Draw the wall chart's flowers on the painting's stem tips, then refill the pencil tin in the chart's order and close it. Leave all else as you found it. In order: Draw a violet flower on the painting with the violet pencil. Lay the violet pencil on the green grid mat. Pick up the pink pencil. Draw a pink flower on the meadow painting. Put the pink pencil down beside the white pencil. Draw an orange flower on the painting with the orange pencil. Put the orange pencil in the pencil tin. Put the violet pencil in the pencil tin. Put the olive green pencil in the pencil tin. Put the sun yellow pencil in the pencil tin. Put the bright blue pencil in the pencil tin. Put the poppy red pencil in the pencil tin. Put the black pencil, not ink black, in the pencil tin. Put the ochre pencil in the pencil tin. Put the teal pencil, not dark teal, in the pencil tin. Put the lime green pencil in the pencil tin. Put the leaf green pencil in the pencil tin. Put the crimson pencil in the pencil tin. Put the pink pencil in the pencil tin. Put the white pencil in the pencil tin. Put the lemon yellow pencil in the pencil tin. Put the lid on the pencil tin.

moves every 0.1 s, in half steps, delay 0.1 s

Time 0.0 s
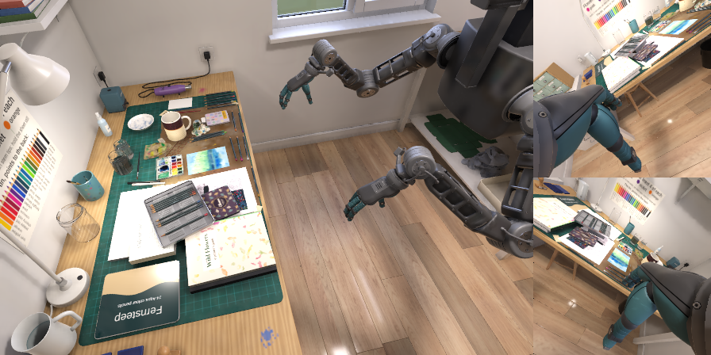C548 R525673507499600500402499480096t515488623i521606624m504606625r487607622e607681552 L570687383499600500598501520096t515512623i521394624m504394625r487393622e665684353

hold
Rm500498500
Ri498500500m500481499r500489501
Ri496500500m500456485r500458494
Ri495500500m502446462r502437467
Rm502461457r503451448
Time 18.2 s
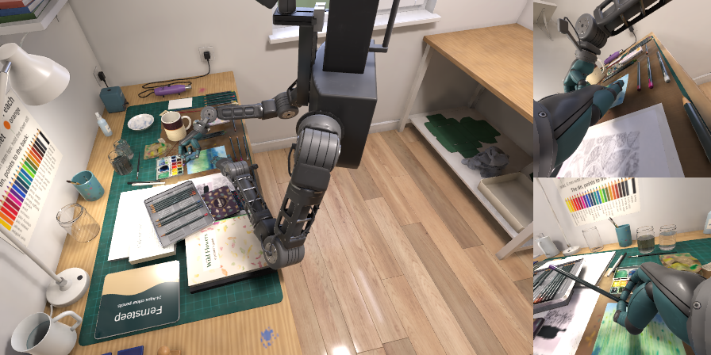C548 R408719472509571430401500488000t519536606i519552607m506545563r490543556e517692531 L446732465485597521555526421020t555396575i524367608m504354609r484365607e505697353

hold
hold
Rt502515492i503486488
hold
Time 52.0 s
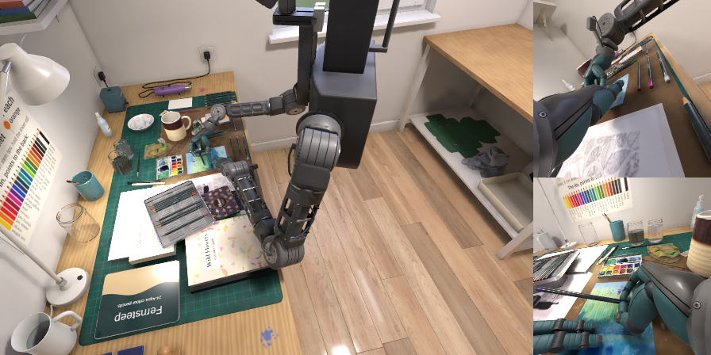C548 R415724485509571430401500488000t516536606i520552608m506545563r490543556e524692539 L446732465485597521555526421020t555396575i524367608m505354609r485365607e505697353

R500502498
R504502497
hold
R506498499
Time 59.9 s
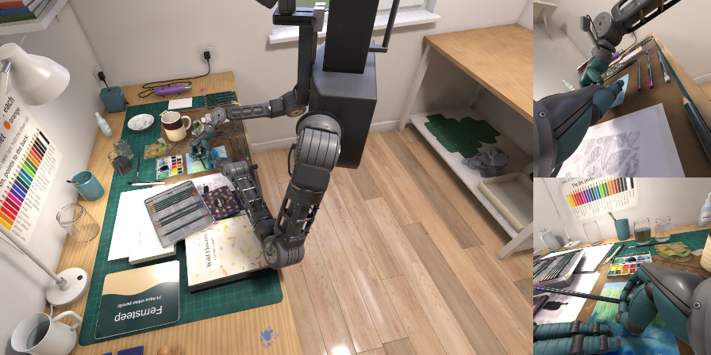C548 R417724479510571430401500487000t516536606i520552608m506545563r490543556e525694537 L446732465485596521555526421020t555396575i524367608m505354609r485365607e505697353

R492500499
R497500494
R503502493
R505502495
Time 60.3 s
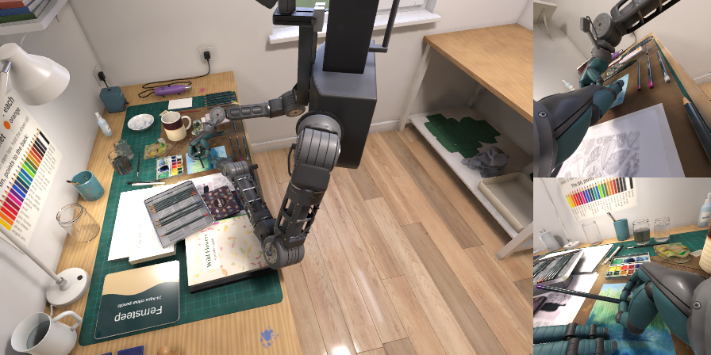C548 R415724479510571430401500487000t516536606i520552608m506545563r490543556e523693536 L446732465485596521555526421020t555396575i524367608m505354609r484365607e505697353

R506502499
R507502503
R503502504
R500502502
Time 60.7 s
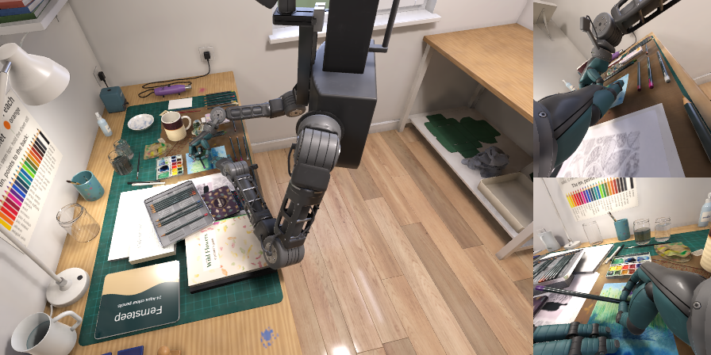C548 R416724479510571430401500487000t516536606i520552608m506545563r490543556e524693537 L446732465485596521555526421020t555396575i524367608m505354609r484365607e505697353

hold
R500502498
R502502498
R506500499
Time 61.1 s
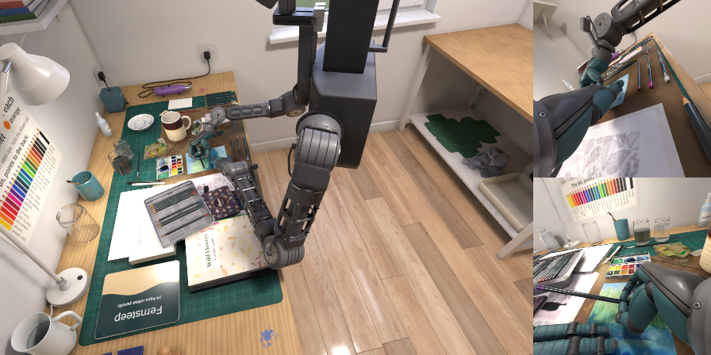C548 R415724478510571430401500487000t516536606i520552608m506545563r490543556e523693536 L446732465485596521555526421020t555396575i524367608m505354609r485365607e505697353

R506498499
R504496499
R502492500
R502488500
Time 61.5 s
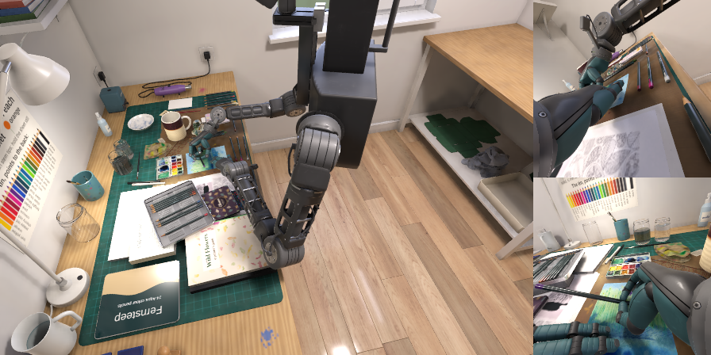C548 R416723478510571430401501487000t516536606i520552608m506545563r490543556e524693537 L446732465485596521555526421020t555396575i524367608m505354609r484365607e505697353

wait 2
R502500500
hold
R502500498
R502502486
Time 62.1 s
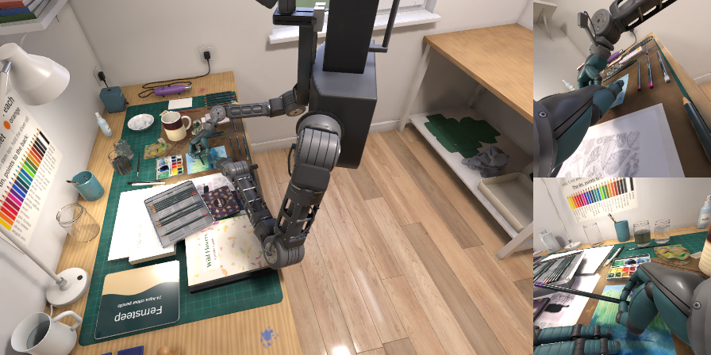C548 R416722479510571430401500487000t516536606i520552608m506545563r490543556e524693537 L446732465485596521555526421020t555396575i524367608m504354609r484365607e505697353

R502504471
R502504461
R504504459500502502500
R503504465
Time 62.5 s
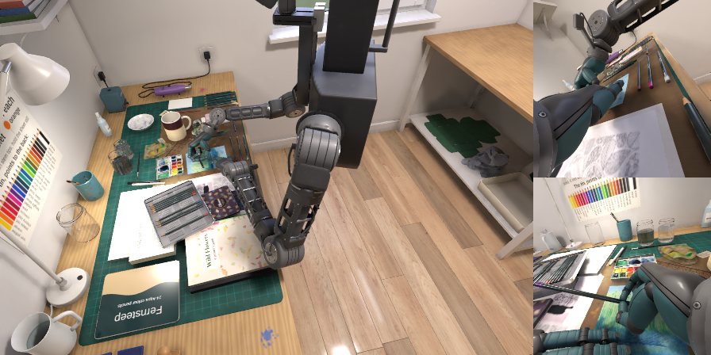C548 R416722473510571430401500487000t516536606i520552608m506545563r490543556e523694534 L446732465485596521555526421020t555396575i524367608m504354609r484365607e505697353

R504506473
R502506486
R501508494
R502508500
